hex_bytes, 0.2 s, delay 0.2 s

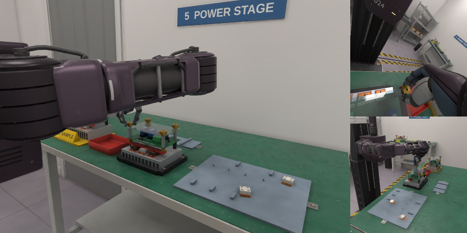R -142 198 709, -1 100 0, -98 -1 -20, 14, tips 10 25 104, 20 52 105, 5 52 105, -9 36 47, -18 35 43. Base. Camera 324, 1 24 97, 100 -2 0

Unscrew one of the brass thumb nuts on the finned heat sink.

80C7FE80580080ED38B518007EC800802818802800817801800800800800800800800800800
